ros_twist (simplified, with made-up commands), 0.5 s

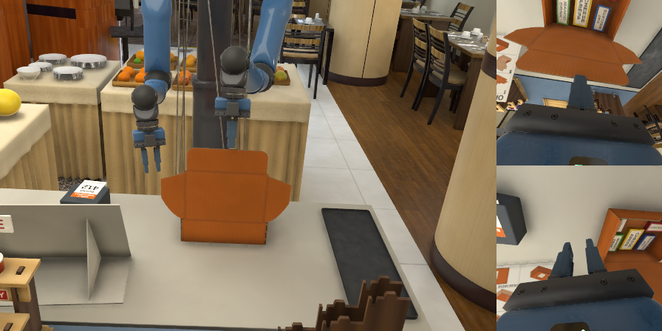R 452 -224 952, 20 9 -98, -17 98 6, 26. L 625 1 1114, 26 -2 -96, 12 99 1, 0. Base. Camera 1836 -146 1643, -89 15 -44, 13 99 6

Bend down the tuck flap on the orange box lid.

right_twist: {linear: {x: 0.094, y: 0.013, z: 0.035}, angular: {x: 0.16, y: -0.19, z: 0.78}}
right_gripper: {position: 0.044}
left_twist: {linear: {x: -0.050, y: 0.005, z: -0.030}, angular: {x: 0.00, y: 0.00, z: 0.00}}
left_gripper: {position: 0.000}
cmd_vel: {linear: {x: 0.000, y: 0.000}, angular: {z: 0.001}}
